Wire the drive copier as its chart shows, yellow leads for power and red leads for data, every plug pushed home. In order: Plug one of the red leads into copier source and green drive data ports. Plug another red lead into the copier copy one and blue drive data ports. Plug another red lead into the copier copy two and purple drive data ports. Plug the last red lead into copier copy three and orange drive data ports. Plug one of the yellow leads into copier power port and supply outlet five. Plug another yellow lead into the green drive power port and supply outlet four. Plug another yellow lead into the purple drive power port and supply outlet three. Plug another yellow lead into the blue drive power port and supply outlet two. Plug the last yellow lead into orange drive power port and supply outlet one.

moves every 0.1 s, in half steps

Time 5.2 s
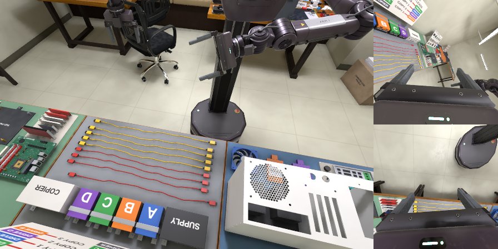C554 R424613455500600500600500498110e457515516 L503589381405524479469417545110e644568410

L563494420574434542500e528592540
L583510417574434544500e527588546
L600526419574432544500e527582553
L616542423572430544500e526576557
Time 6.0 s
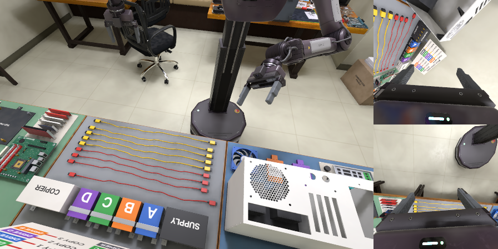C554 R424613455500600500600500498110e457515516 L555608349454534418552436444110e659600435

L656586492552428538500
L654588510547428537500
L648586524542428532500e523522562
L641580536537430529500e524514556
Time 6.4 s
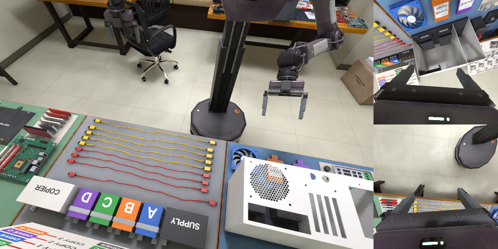C554 R424613455500600500600500498110e457515516 L588628352488556418590472467110e665608451

L635572546532432526500e522510556
L627564554529436521500e519508555
L620554558524438518500e520504549
L610544559519438518500e520500542
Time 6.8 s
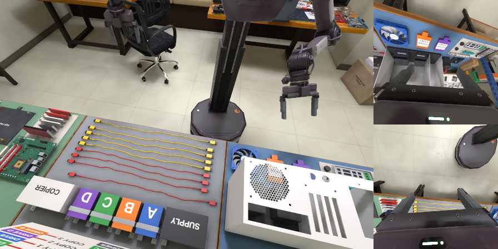C554 R424613455500600500600500498110e457515516 L616642364514572433599491511110e670610464

L601532557515442517500e519496538
L592522556512446513500
L579516553509450510500
L567510548506456507500
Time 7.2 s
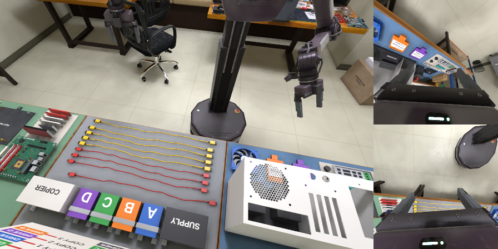C554 R424613455500600500600500498110e457515516 L634646374530579447589497546110e674609473

L557504540504464505500
L544504533502470506500
L532502526501476504500
L524500518501484502500
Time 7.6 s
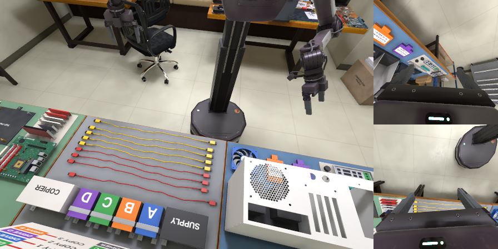C554 R424613455500600500600500498110e457515516 L644647382538582457574500567110e677607477

L516500512500492500500
Le499500504
hold
L501498502500500500500
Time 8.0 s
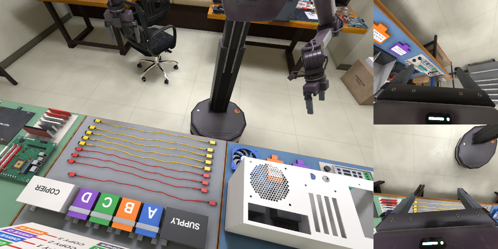C554 R424613455500600500600500498110e457515516 L645648383540582458573500568110e677606478

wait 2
L502500501
hold
L505500503
hold
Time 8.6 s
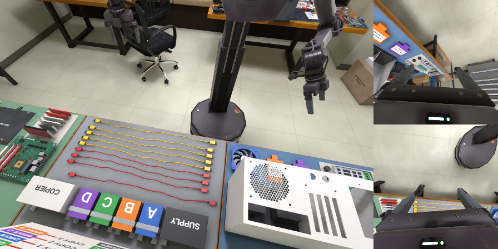C554 R424613455500600500600500498110e457515516 L646648383540582458573500568110e677606478

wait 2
R502500499
R502504493499498502500
R500510485499496504500
R501516475497494505500
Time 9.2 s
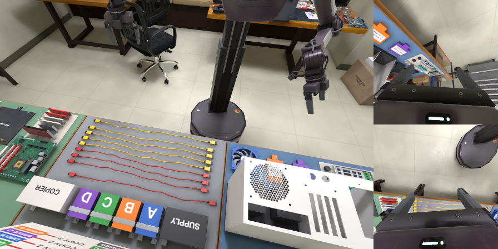C554 R424614453499600500600501499110e456516515 L646648383540582458573500568110e677606478

R502522462498490507500
R503528451496488509500
R506534440494488510500
R512540432491486511500
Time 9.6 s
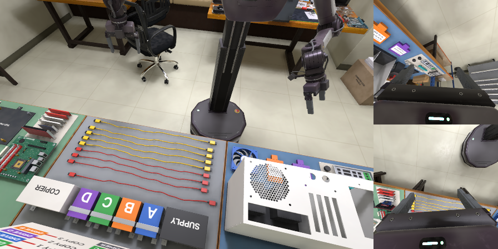C554 R424621442493600497599507508110e451521508 L646648383540582458573500568110e677606478

R520546422489486511500
R528548412487486514500
R538550403485486512500
R549552397480486512500
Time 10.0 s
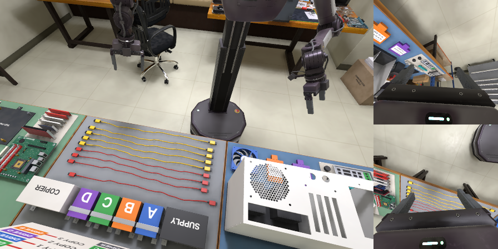C554 R430632422485598486597517517110e445530498 L646648383540582458573500568110e678606478

R562552394478488510500
R577550394475490509500
R587546393473494507500
R599540398472498504500
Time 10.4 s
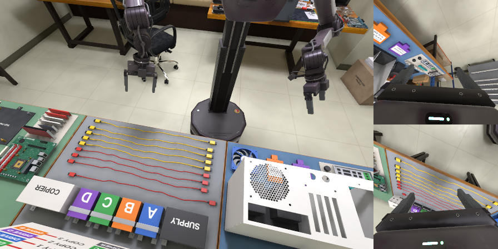C554 R443642401481594471594526521110e441545485 L646648383540582458573500568110e678606478

R608536404471500502500
R615528412471504500500
R619522422470510496500e521592447
R621514434471514493500
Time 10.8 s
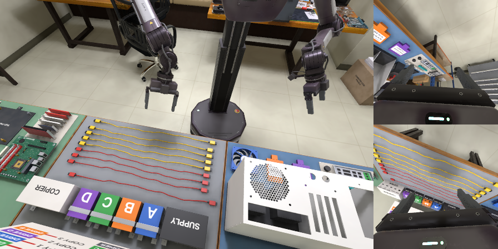C554 R470650378479584450595530511110e443564472 L646648383540582458573499568110e678606478

R619510449475518490500
R617502459476520490500e543588459
R613500473480524489500e549588466
R605496483484526486500e554582471
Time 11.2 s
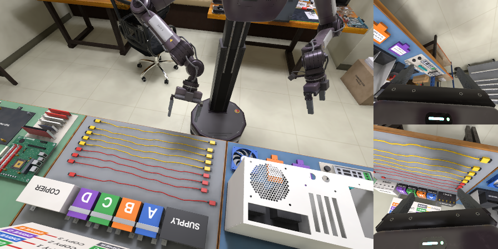C554 R492652368477577440597524494110e452583463 L646648383540582458573500568110e678606478

R597492492488528485500e557574474
R590492502490528486500e559568480
R582490511494528487500
R574490519496528487500
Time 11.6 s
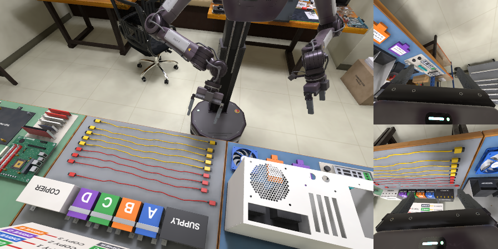C554 R515651367471575440594511468110e465599459 L646648383540582458573500568110e678606478

R564490522499526488500
R556492524501524487500
R551492526503522489500
R544492525506520490500
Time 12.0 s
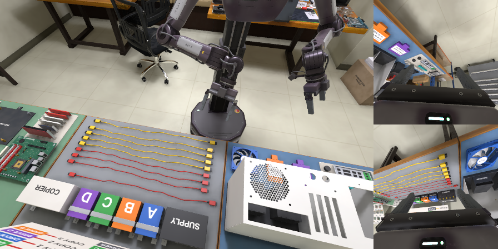C554 R529649372467578446587503451110e476608458 L646648383540582458573500568110e678606478

R535494523504518493500
R528494519505514495500
R521496517503510495500
R514498513503506495500
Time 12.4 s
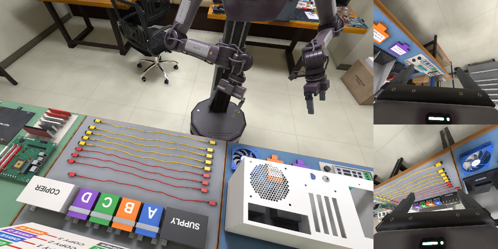C554 R535648376466581453581500441110e484612458 L646648383540582458573500568110e678606478

R507498509
R501498504500502500500
hold
hold
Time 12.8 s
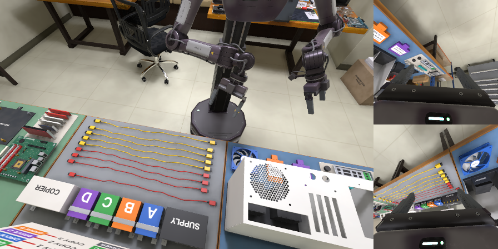C554 R536648377466582454580500440110e485613458 L646648383540582458573500568110e678606478

hold
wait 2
R497498505
hold
hold
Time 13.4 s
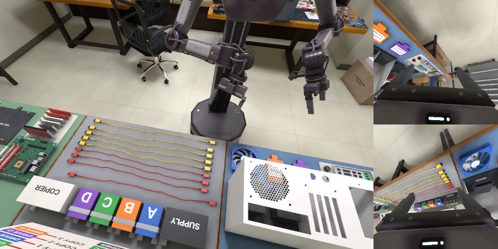C554 R536648377466582454580500440110e485613458 L646648383540582458573500568110e678606478

hold
hold
B502496499
B506490497
B510483494
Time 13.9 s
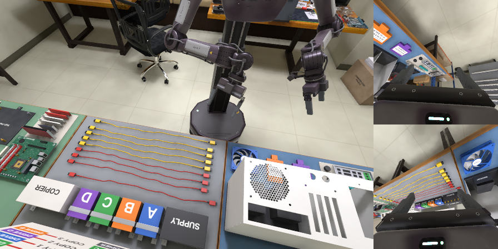C554 R533647376465582454580500440110e483613457 L643648382539582458573500568110e676606477

B514476492
B518470490
B521464488
B524459487
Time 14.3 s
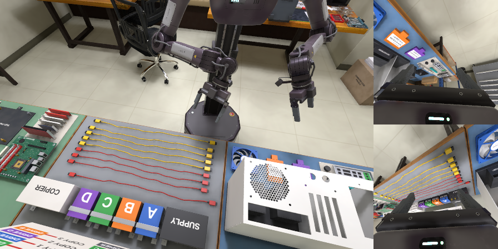C554 R514648369464582456578500437110e469613453 L624648371538582457576500566110e662606466

B526455486
B529451484
B531446482
B532443481
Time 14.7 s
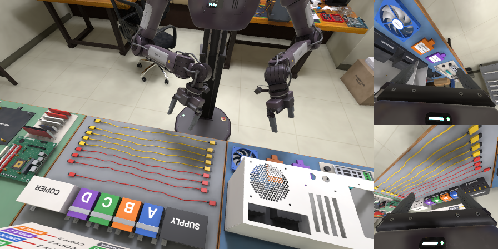C554 R489647361462582457575500434110e445613446 L599648358536582455578500562110e638606450

B533441481
B535440481
B535439480
B535440480
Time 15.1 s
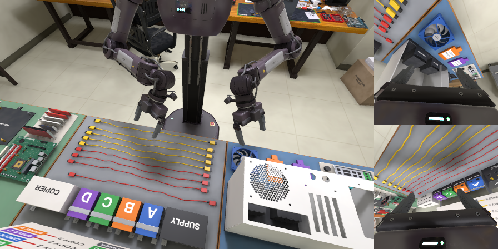C554 R449648351459582460570500429110e415613440 L559648341533582453582500557110e608606432

B534441480
B534442481
B532443482
B530447483
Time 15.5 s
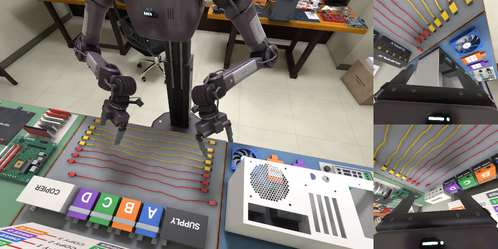C554 R415648345457582462566500425110e385613435 L524648328530582451585500552110e578606416

B528451484
B526455485
B524460487
B520466489
